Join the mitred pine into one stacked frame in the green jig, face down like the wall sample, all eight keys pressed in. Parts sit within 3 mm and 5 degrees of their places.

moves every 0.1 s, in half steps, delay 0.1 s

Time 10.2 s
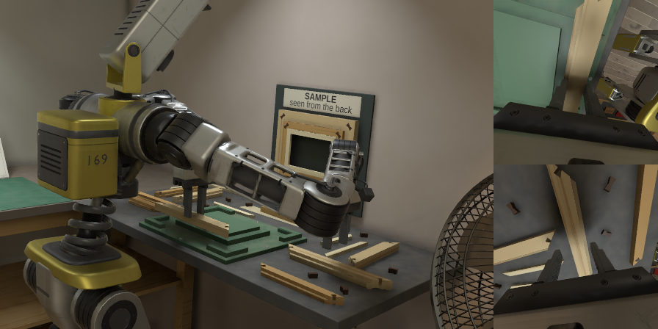C511 R557605565500600500430500428054e537565497 L471603603500600500429500430031e438540667

R497546499502500499500 L500540500500502500500
R500550500 L500542500
R500538500 L500532500
R498526501 L500520500
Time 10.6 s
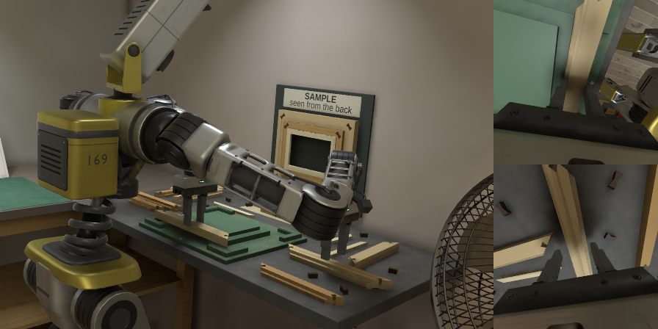C511 R557612565500600500430500428054e536567496 L471610603500600500428500431031e438544666

R498516501 L498512501
R500506500
hold
R502500499500502500460
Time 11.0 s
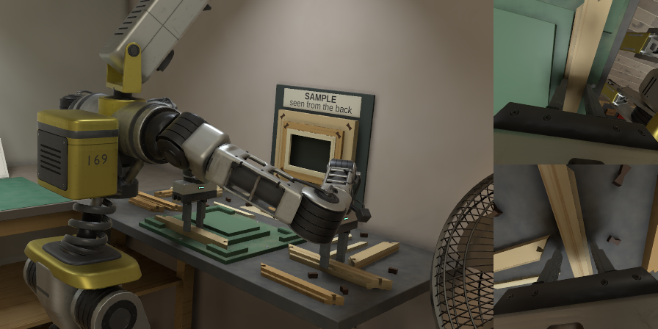C511 R557616565500600500430500428054e535568496 L471613603501600500428500431031e438546666

R500500500500502500460
R500500500500500500467
hold
hold
hold
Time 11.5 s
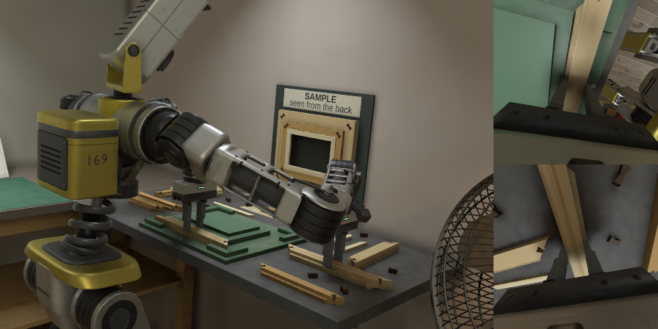C511 R557616565500600500430500429031e535568496 L471613603500600500428500431031e438546666

L500500500
hold
hold
hold
L500500500500500500512
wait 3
R500492500 L500492500
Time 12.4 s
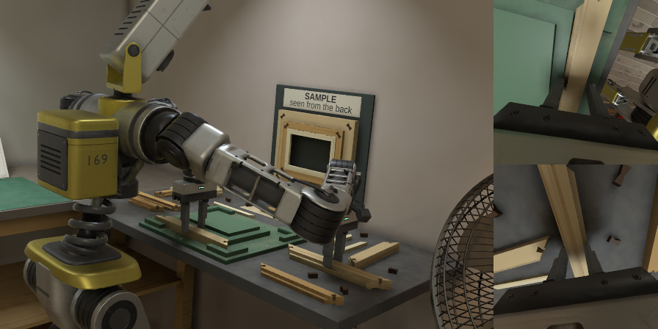C511 R557616565500600500430500429031e535568496 L471613603500600500428500431043e438546666

R500470500 L500474500
R495450506 L498462507500502500500
R484442522 L498466526501510502500
R470444543e518496545 L497476551501518502511
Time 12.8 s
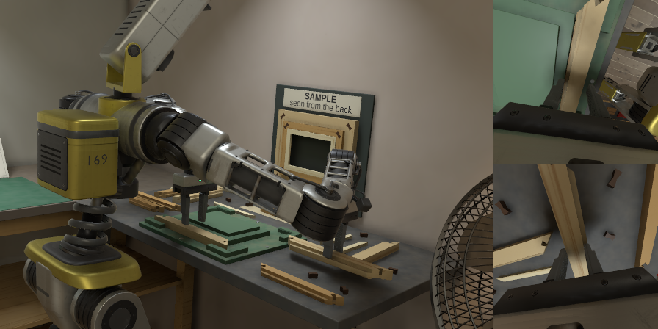C511 R556609566500600501430501429031e536567496 L471607604500600500427500432043e437543667

R453452569e525490566 L495484579500528500500
R440464588e530476581 L494490600500538500500
R431478599e526474595 L494492615500544500500
R428488604501502502500e518476603 L494494621500546500500
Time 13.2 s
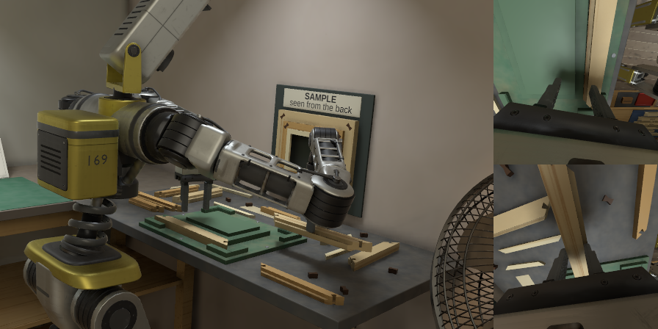C511 R546600582501600500430500429031e542564510 L471604623500600500413500451054e424540674

R427494607e509480608 L493494624502546499500
R429498606e499480611 L493496624502548499500
R427500607e486488616 L495496623500548500500
R426502605 L495498623500548500500
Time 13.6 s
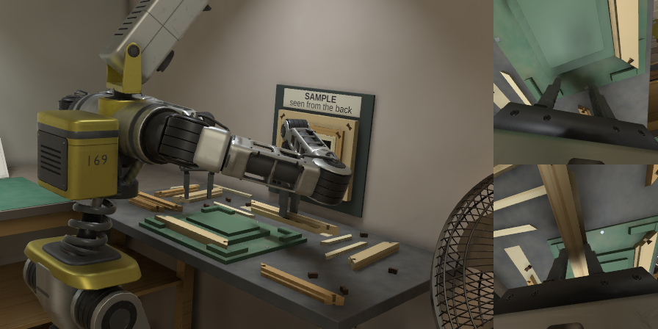C511 R530599605500600500429500429031e544560533 L470603650500600500401500483054e406539679

R426506605502502499500 L493502624502548499500
R431510601 L492502622502548499500
R437510593 L494502621502546499500
R447510578 L494502621502546499500
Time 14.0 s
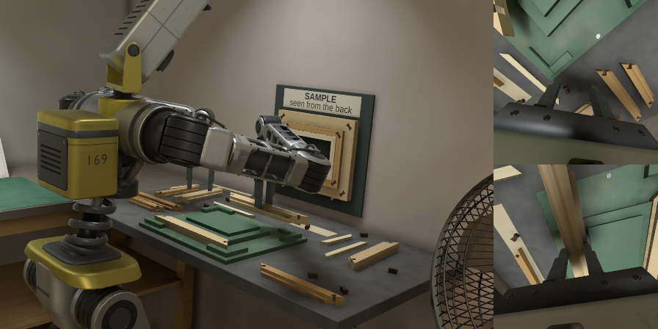C511 R515600628500600500428500430031e537560558 L469603677500600499402500518054e398540680

R463512556 L495504623500548500500
R479514532 L495504619500546500500
R492510513 L496506606503542501500
R499506503 L498504587503536501500
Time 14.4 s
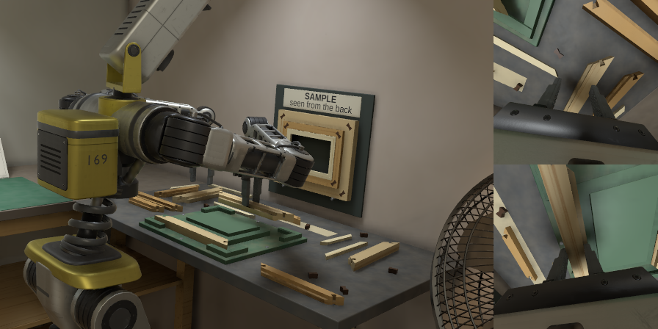C511 R508603639500600500428500430031e529560571 L468604703500600499413501550054e399542680

L500502561502526499500
R502500499 L501502537502516499500
L501504516
L501506504
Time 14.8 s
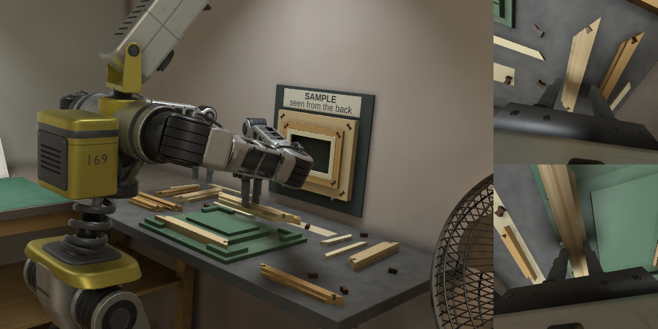C511 R508604639500600500429500430031e529561571 L468604715500600499423500563054e405543680

L502504499
hold
R500500500
hold
R500508500 L500508500
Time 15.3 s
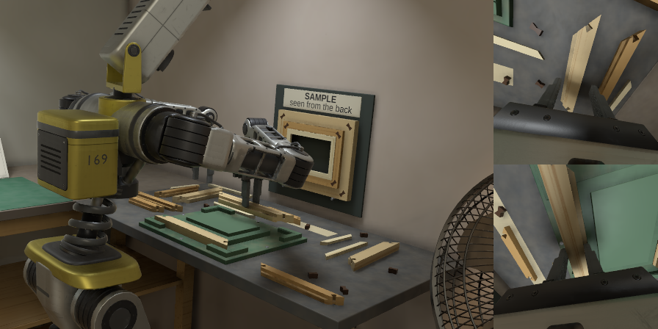C511 R508604639500600501429500430031e529561571 L468605715500600500423500563054e406544679

R500528500e499508498 L499530498500502500500
R500540500e499512496 L499546498
R500538500 L502544499
R500528500 L500534500
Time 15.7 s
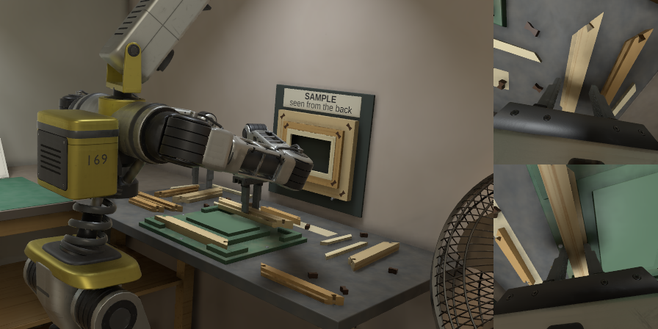C511 R508609639500600500429500430031e529562570 L468611715500600500423500564054e406546679

R500518500 L500524500
R500512500 L500512500
hold
hold
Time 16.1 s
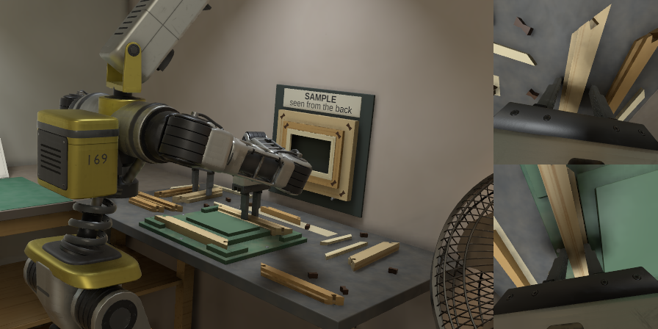C511 R508613639500600500428500430031e528565570 L468616715500600500423500564054e407548679

L500502500500500500460
L500502500500500500460
L500500500500500500467
hold
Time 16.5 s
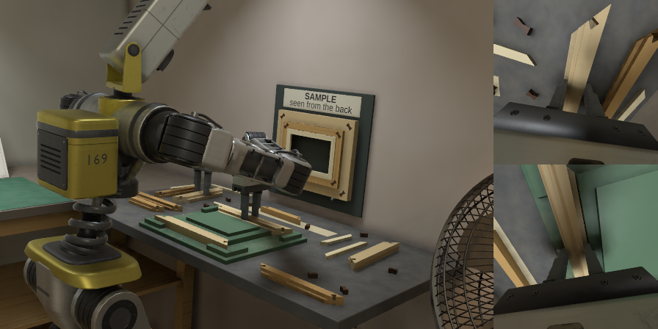C511 R508613639500600500428500430031e528565570 L468616715500600500423500564031e407548679

hold
hold
R500502500500500500512
hold
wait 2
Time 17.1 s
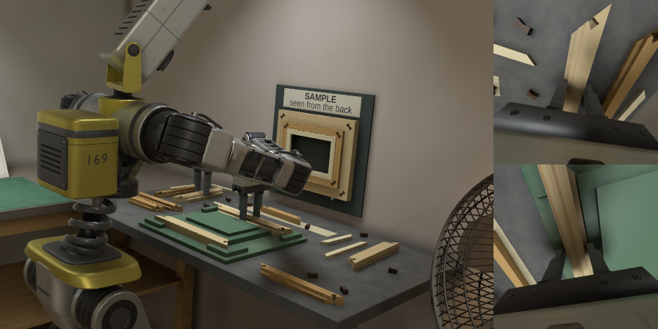C511 R508614639500600500428500430043e528565570 L468616715500600500423500564031e407548679

R500490500 L500492500
R500470500 L500472500
R507458496500496500500 L500450492
R522462485500486500500 L500440475
R548472472500472500511 L500444452500502500500
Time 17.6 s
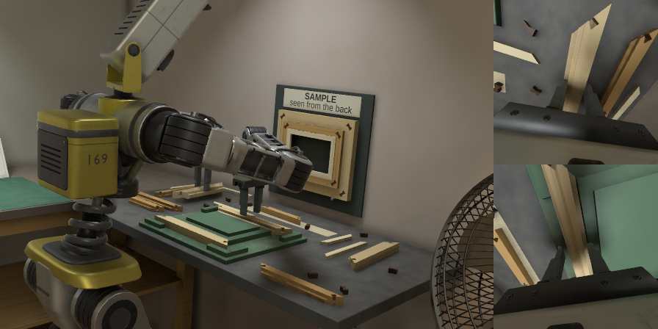C511 R509608639500600500429500429043e529562570 L468611714500600500423500564031e406546679

R575482458500456500500 L499452425500504500500
R594488445499444498500 L500464401500504500500e463476501
R608490437499436498500 L500480387498504501500e473480500
R613492433498432501500 L498492381498506501500
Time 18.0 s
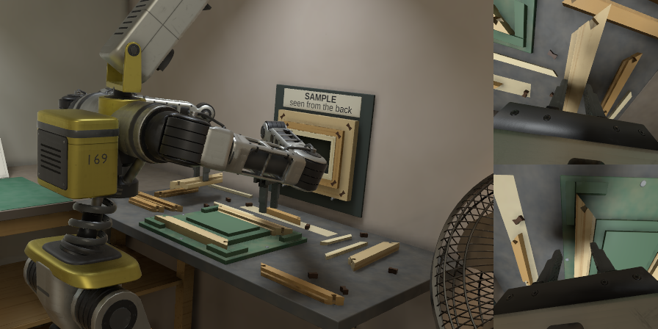C511 R524604630500600501454501411054e536559559 L468600699500600501425500566031e398540680

R615496432498430501500e534480427 L498498381498506501500
R616496434500430500500 L500500380498504501500
R615500432500430500500 L500506379498504501500
R615504432497428499500 L501510382498506501500
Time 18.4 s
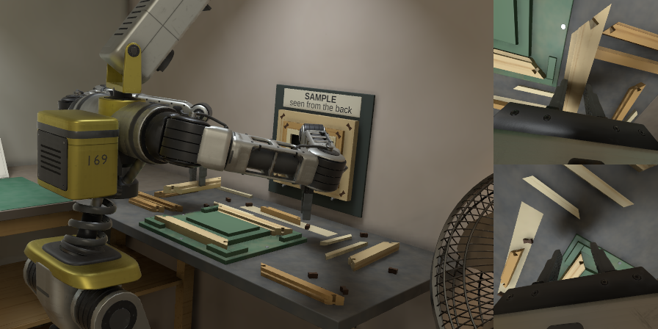C511 R548602615500600501504501400054e543555543 L467599673500600501427500569031e395539680

R615504432497428499500 L500512393
R612504436500432500500 L500512412498504501500
R602506443500438500500 L501514437
R584506453499448498500 L501514462e520498498
